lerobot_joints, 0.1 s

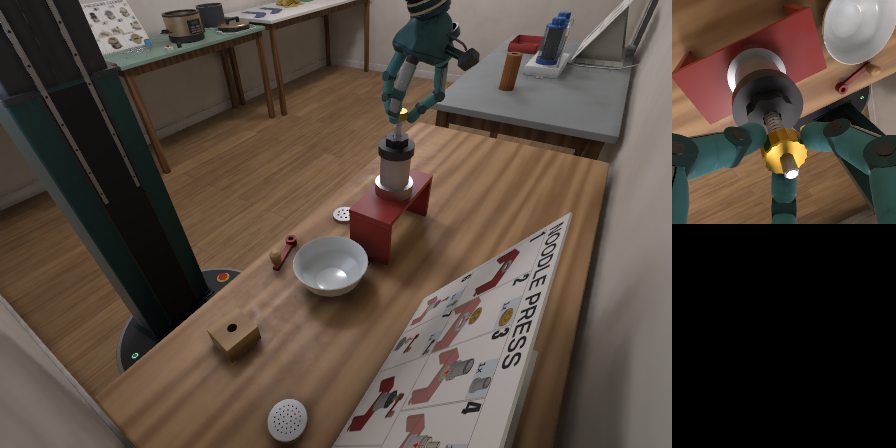R joints -24 55 33 4 -64 169, 593 233 279, -23 -16 -96, -79 -54 28, 28, tips 0 -23 152, 19 11 152, -19 11 152. Torso joints 839. Base. Camera 828 -334 526, -43 64 -64, 85 53 -5
{"j1.pos": -24.4, "j2.pos": 54.9, "j3.pos": 32.9, "j4.pos": 4.4, "j5.pos": -64.5, "j6.pos": 169.0, "grip.pos": 19, "thumb_x.pos": 0.0, "thumb_y.pos": -23.0, "thumb_z.pos": 151.9, "index_x.pos": 19.3, "index_y.pos": 11.1, "index_z.pos": 152.3, "middle_x.pos": -19.1, "middle_y.pos": 11.0, "middle_z.pos": 152.2, "t1.pos": 838.8, "forward.pos": 0.0, "left.pos": 0.0, "turn_left.pos": 0.0}

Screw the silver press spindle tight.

{"j1.pos": -24.4, "j2.pos": 56.0, "j3.pos": 30.7, "j4.pos": 6.4, "j5.pos": -64.2, "j6.pos": 164.5, "grip.pos": 20, "thumb_x.pos": 0.0, "thumb_y.pos": -23.5, "thumb_z.pos": 151.8, "index_x.pos": 20.0, "index_y.pos": 10.9, "index_z.pos": 152.2, "middle_x.pos": -20.1, "middle_y.pos": 12.0, "middle_z.pos": 152.2, "t1.pos": 838.9, "forward.pos": -0.1, "left.pos": 0.0, "turn_left.pos": 0.0}
